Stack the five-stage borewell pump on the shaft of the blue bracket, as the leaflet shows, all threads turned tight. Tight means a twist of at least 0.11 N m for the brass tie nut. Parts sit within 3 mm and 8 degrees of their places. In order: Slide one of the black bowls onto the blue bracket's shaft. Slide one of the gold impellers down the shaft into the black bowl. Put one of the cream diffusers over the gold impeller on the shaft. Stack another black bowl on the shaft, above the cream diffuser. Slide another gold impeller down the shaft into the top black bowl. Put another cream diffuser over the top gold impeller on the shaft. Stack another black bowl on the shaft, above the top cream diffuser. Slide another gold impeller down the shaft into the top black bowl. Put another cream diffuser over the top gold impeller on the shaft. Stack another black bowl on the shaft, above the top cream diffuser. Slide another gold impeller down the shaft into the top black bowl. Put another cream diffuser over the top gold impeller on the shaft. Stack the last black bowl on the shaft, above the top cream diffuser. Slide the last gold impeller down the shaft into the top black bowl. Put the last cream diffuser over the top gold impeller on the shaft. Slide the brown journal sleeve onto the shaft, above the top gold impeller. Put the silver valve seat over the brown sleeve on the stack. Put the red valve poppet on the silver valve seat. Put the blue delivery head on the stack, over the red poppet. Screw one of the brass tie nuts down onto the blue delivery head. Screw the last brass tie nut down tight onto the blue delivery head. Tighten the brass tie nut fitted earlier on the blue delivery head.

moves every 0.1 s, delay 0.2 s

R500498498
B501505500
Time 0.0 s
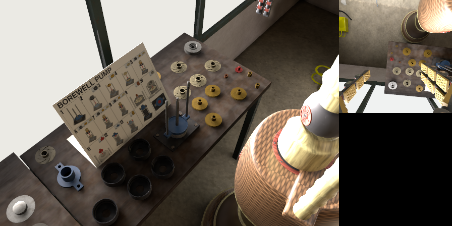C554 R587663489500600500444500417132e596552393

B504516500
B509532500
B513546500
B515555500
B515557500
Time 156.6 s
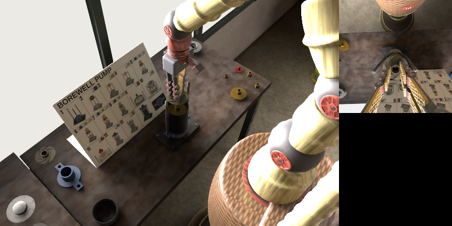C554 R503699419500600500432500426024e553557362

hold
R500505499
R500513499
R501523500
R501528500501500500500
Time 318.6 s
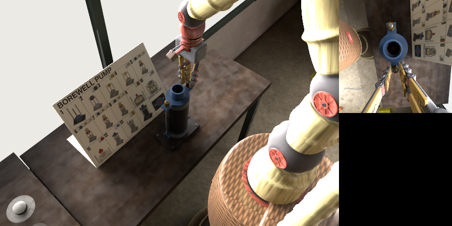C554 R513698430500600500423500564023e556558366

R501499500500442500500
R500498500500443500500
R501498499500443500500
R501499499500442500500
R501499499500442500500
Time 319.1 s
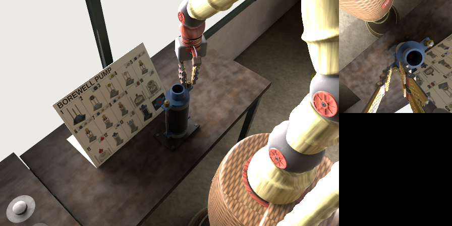C554 R512698431500600500405500470023e556558366

R500499499500442500500
R500498499500442500500
R501499499500442500500
R501499499500442500500
R501499499500442500500
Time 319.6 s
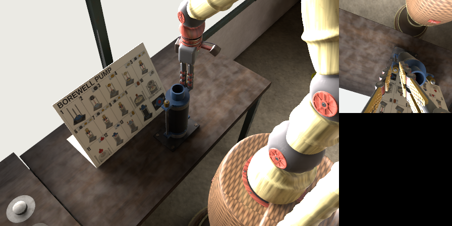C554 R512698430500600500475500403023e556558366

R501498499500442500500
R501498500500442500500
R501498500500443500500
R501499499500443500500
R501499499500442501500
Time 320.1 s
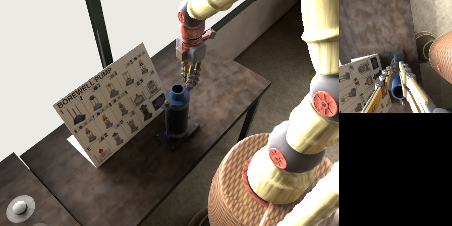C554 R513698430500600500568500427023e556558366

R501499499500445501500
R501498499500464500500
hold
hold
hold
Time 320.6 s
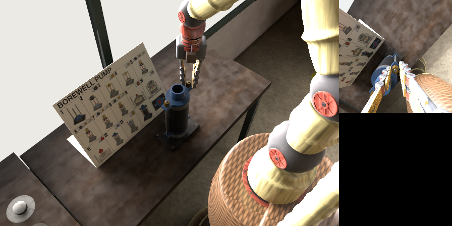C554 R513698430500600500600500500023e556558366

R501499500500500501477
hold
hold
hold
hold
hold
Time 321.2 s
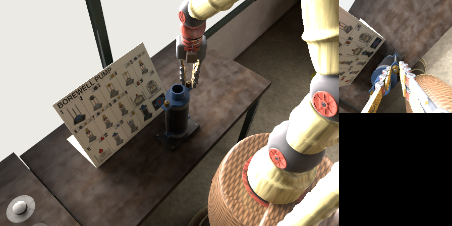C554 R513698431499600500600501500022e556558366

hold
hold
hold
hold
R500498499500512500500
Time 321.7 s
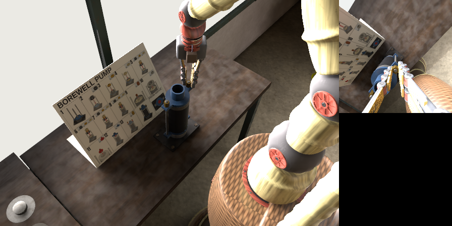C554 R513698431499600500600501500016e556558366

R500498499500534500500
R500498499500551500500
R500498499500557500500
R500498499500557500500
R500498499500558500500
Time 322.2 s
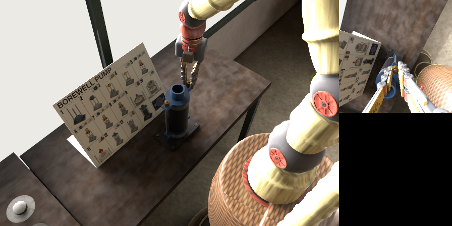C554 R513698430499600500592501462016e556558366

R500498499500558500500
R500498499500558500500
R500498500500558500500
R500498500500558500500
R499498500500558500500
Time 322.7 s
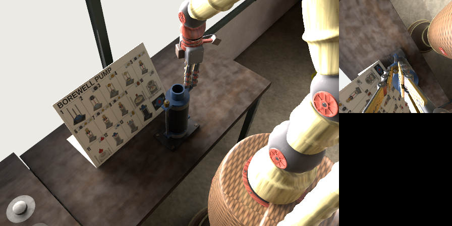C554 R513698430500600500518500402016e556558366

R499498500500558500500
R500498500500558501500
R500498500500558501500
R500498500500558501500
R500498500500558500500
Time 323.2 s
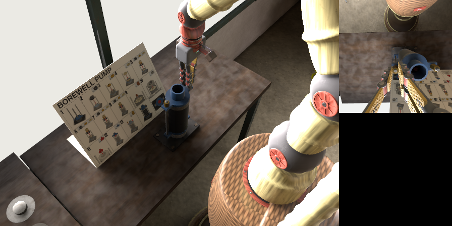C554 R513698430500600500426500433016e555558366

R500498501500558500500
R500498501501558500500
R500498501501558500500
R500498501501558500500
R501498501501558500500
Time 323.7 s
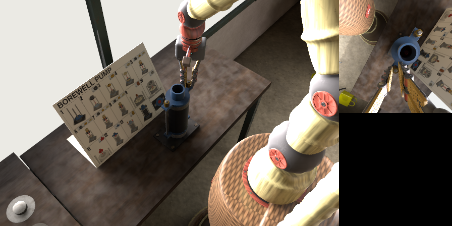C554 R513698430500600499404500526016e555558366

R501498500501558500500
R501498500501558500500
R501498500500558500500
R501498500500558500500
R501498500501558500500
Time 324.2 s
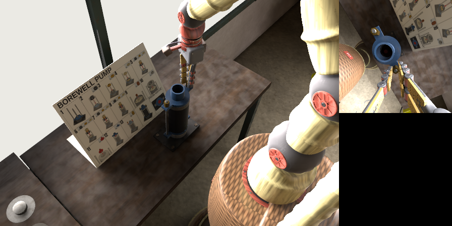C554 R512698430500600500471500596016e555558366

R501498500501546500500
R501498500500524500500
R501498500500507500500
hold
hold
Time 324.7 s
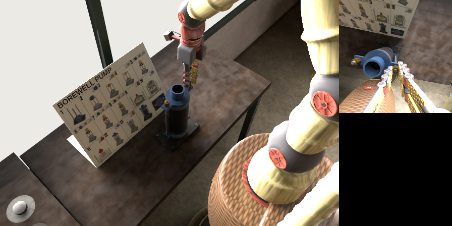C554 R512698430499600500550501587016e555558366

R501498499500500500510
R501498499500500500508
hold
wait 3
R501499500500496500500
R501499500500478500500
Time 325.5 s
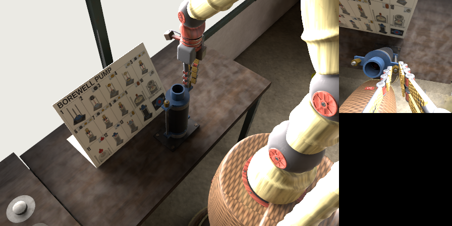C554 R512698430499600500550501587022e556558366

R501498499500457500500
R501498499500445500500
R501498499501442500500
R501498499500442500500
R501498499500442500500
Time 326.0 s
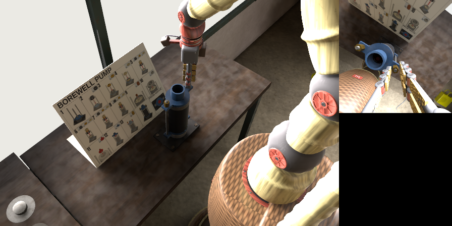C554 R513698430500600500504500600024e555558366

R500498499500442500500
R500499499500442500500
R501499499500442500500
R501499500500443500500
R501498500500443500500
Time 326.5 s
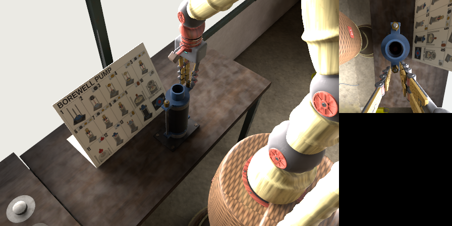C554 R512698430500600500417500556024e556558366

R501498499500442500500
R501498499500442500500
R501499499500442500500
R501499500500442500500
R501499499500442500500
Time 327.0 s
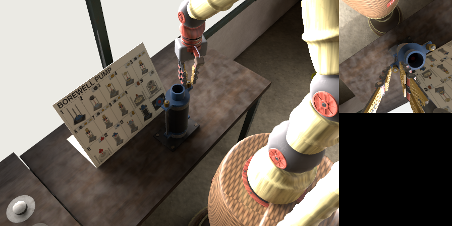C554 R513698430500600500408500460024e556558366

R501498499500442500500
R501498499500442500500
R500499500500442500500
R500499499500442500500
R501499499500442500500
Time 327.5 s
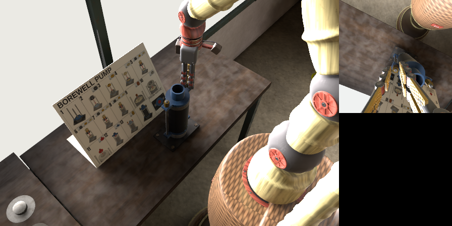C554 R513698430499600500485500401024e556558366

R501498499501443500500
R501498499501443500500
R501498499500442500500
R501499499500442500500
R501499500500446500500
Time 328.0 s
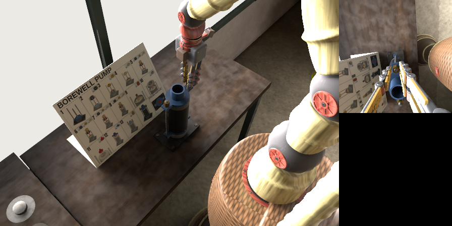C554 R512698430500600500575500434024e556558366

R501499499500464500500
hold
hold
hold
R500498500500500500476
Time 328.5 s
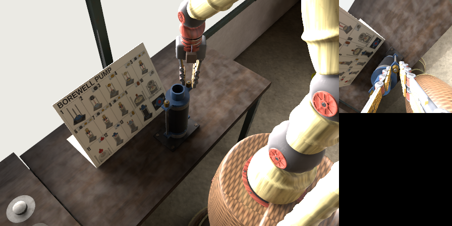C554 R513698430500600500600500500024e556558366

hold
hold
R501499499
hold
hold
hold
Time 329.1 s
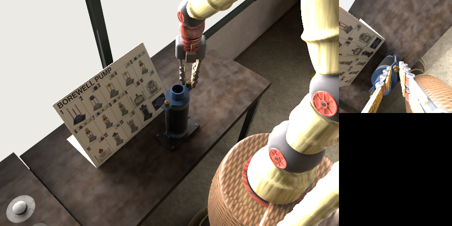C554 R512698431500600500600500500019e555558366

hold
hold
hold
R501499499500512501500
R501499499500534501500
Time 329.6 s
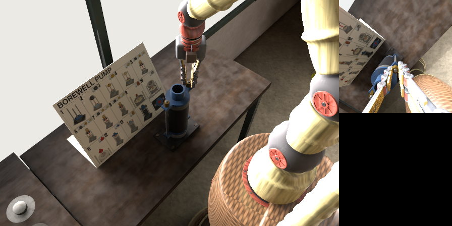C554 R513698430500600500600500500016e555558366

R500499499500551500500
R500499499500557500500
R500499499500557500500
R500499499500558500500
R500499499500558500500
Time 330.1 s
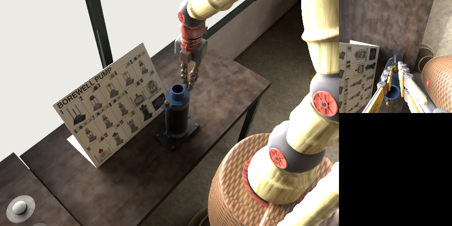C554 R513698431500600500588500453016e556558366

R500499499500558500500
R500499499500558500500
R500499499500558500500
R500499500500558500500
R500499500500558500500
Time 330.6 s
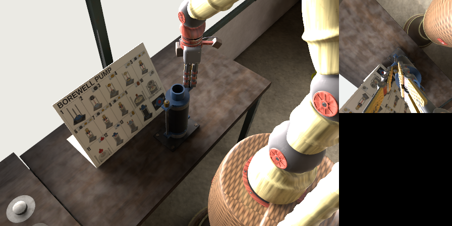C554 R513698430500600500497500400016e555558366

R500499500500558500500
R500499500500558501500
R500499500501558501500
R500499500501558500500
R500499500500558500500
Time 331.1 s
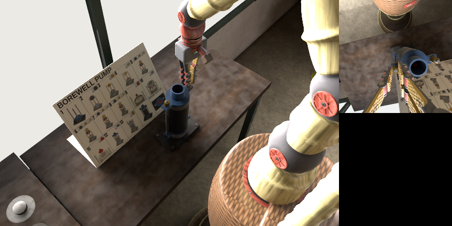C554 R513698430500600499414500449016e555558366

R500499501500558500500
R500499501500558500500
R500499501501558500500
R500499500501558500500
R501499500501558500500
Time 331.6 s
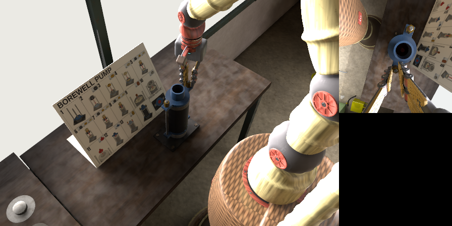C554 R513698430500600499411500545016e555558366

R501499500500558500500
R501499500500558500500
R501499500501558500500
R501499500500558500500
R501499500500545500500
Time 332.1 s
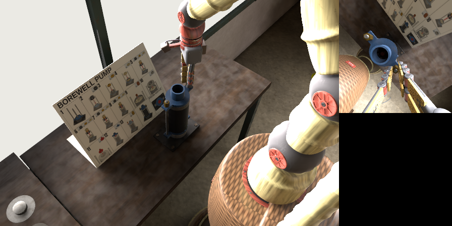C554 R512698430500600499481501598016e555558366

R501499500501524500500
hold
hold
R501499500500500500500
hold
